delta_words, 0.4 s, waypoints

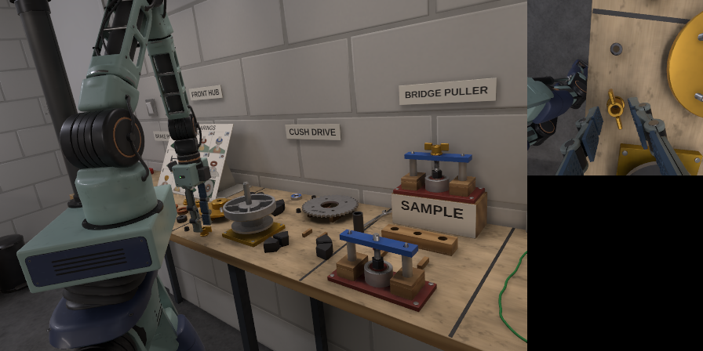R -241 393 989, 0 100 -1, 38 1 92, 40. Base. Camera 436, -4 27 96, 99 14 0

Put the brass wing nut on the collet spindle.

R down 15 tipaway 0
